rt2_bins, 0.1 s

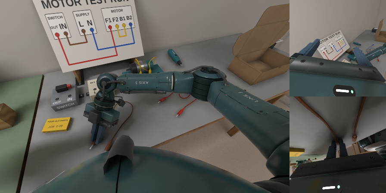R 308 133 16, -54 36 -76, -56 -83 0, 11. L 353 256 460, 87 -49 -7, -47 -77 -43, 110. Base. Head -9 49. Camera 106 -12 447, 65 -10 -75, -15 -99 0

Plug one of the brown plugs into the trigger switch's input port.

0 129 128 133 130 124 131 255 128 128 128 128 128 128 0 128 128 128 128 128
